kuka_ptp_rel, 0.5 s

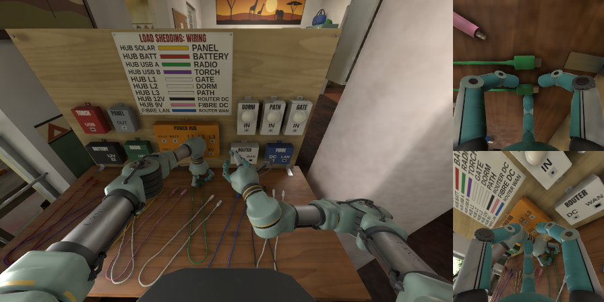R joints 60 30 -82 133 7 -97 -82, 543 -23 261, 95 31 0, 5 -16 -99, 31, tips 0 -24 146, 20 12 147, -20 12 147. L joints 78 6 -94 31 113 -89 -89, 670 137 0, 5 0 -100, 77 63 4, 36, tips 0 26 133, 22 -13 132, -22 -13 133. Torso joints 358. Base. Head 0 36. Camera 114 0 608, 81 0 -59, 0 -100 0

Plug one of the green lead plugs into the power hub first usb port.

R: PTP_REL {A1 0.03, A2 0.01, A3 -0.01, A4 -0.09, A5 -0.01, A6 0.10, A7 0.01}
R: GRIP(31.3)
L: PTP_REL {A1 -0.04, A2 -0.17, A3 0.07, A4 -0.42, A5 0.01, A6 -0.02, A7 -0.25}
L: GRIP(25.3)
L: SET_thumb({thumb_x 0.0, thumb_y -6.0, thumb_z 0.0})
L: SET_index({index_x -4.8, index_y 3.1, index_z -0.1})
L: SET_middle({middle_x 4.3, middle_y 3.0, middle_z -0.4})
